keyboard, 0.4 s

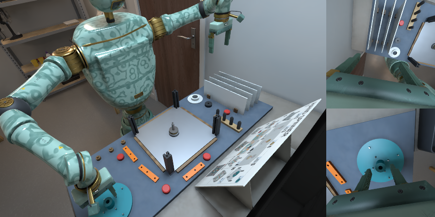R -277 576 228, 0 100 0, -76 0 -65, 53. L 238 343 837, 0 100 0, -78 0 -62, 110. Base. Camera 1452, -9 65 76, 99 13 0

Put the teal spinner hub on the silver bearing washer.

R> f25 q2
